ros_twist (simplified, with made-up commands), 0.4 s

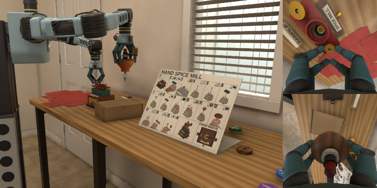R 490 -157 301, 0 0 -100, 92 39 0, 76, tips 19 -45 131, 19 47 131, -19 47 131, -19 -45 131. L 390 159 151, 2 8 -100, -97 24 0, 23, tips 19 19 130, 19 -20 131, -19 -8 127, -19 8 127. Base. Camera 148 -1403 406, 32 92 -21, 95 -33 1

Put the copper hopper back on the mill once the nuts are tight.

right_twist: {linear: {x: 0.000, y: 0.001, z: 0.000}, angular: {x: 0.00, y: 0.00, z: 0.00}}
right_gripper: {position: 0.061}
right_thumb: {thumb_x: 0.000, thumb_y: 0.000, thumb_z: 0.000}
right_index: {index_x: 0.000, index_y: 0.000, index_z: 0.000}
right_middle: {middle_x: 0.000, middle_y: 0.000, middle_z: 0.000}
right_ring: {ring_x: 0.000, ring_y: 0.000, ring_z: 0.000}
left_twist: {linear: {x: -0.031, y: -0.008, z: -0.001}, angular: {x: 0.00, y: 0.00, z: 1.78}}
left_gripper: {position: 0.028}
left_thumb: {thumb_x: 0.000, thumb_y: 0.003, thumb_z: 0.000}
left_index: {index_x: 0.000, index_y: 0.000, index_z: 0.000}
left_middle: {middle_x: 0.000, middle_y: -0.022, middle_z: 0.006}
left_ring: {ring_x: 0.000, ring_y: 0.023, ring_z: 0.006}
cmd_vel: {linear: {x: 0.000, y: 0.000}, angular: {z: 0.000}}
